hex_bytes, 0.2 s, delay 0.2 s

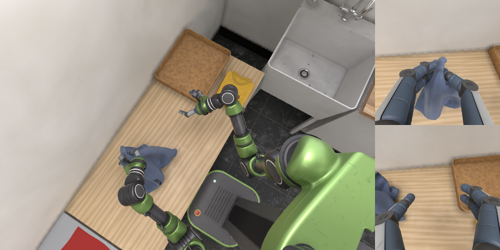R -3 1106 379, -61 70 36, 51 0 86, 90, tips 0 -54 146, 12 53 147, -12 53 147. L -270 1058 119, -51 73 46, 66 0 75, 0, tips 0 8 145, 12 -6 147, -12 -6 146. Base. Camera 1373, 0 97 24, 100 0 0

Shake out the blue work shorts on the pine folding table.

8008008008008008004928008008008008008008008008009378006987E48FA7F9FFF800800800800800800800800800800800800
